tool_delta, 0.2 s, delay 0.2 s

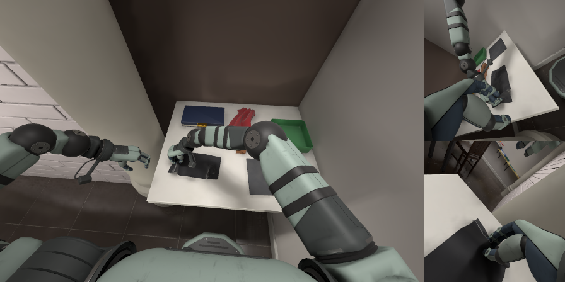R -156 657 355, -1 100 0, -99 -1 13, 7, tips 12 28 105, 20 48 106, 6 47 106, -9 34 56. L -260 517 258, 1 100 1, -94 1 -33, 40, tips 13 -13 105, 20 -65 106, 5 -65 105, -8 -34 56. Base. Head 5 54. Camera 671, 0 81 58, 100 0 0

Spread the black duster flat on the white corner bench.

R500500504500500500493t500504499i499490498m500491500r500500500 L500500500500500500499t500500500i500500500r500500499 B500500500
